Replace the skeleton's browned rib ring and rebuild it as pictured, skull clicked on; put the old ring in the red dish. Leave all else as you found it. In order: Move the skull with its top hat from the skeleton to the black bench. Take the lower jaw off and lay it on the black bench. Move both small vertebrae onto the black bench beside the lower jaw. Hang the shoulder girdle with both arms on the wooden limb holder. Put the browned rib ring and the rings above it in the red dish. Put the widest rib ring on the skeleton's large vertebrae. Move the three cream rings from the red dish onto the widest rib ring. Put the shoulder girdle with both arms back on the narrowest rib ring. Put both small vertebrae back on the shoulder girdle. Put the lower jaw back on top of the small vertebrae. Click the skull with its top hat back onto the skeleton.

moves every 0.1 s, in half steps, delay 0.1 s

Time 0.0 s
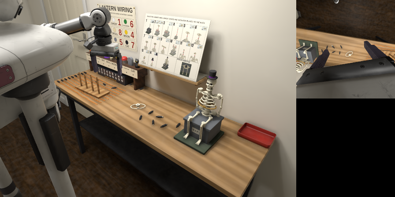C529 R455593461500600500406500534110e369563468

hold
R500494500
R500480500e500482500
R500464500e500464500
R500454500e500454500
R500456500e500456500
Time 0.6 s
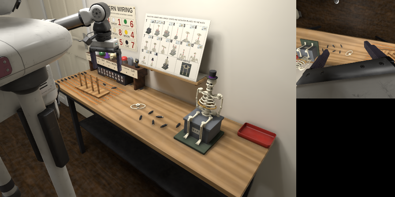C529 R455587461500600500406500534110e369559468

R500464500e499460502
R500480500e499476502
hold
hold
hold
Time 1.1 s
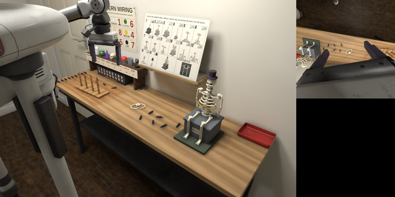C529 R455581461500600500406500534110e369551468

hold
B501499500
B506493500
B513483500
B519474500
B522470500
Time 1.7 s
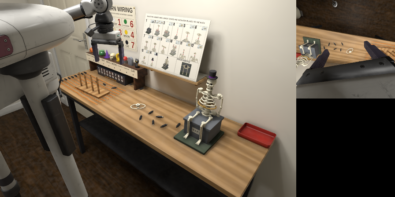C529 R460581463500600500406500534110e373551469

B521472500
B516479500
B508489500
hold
hold
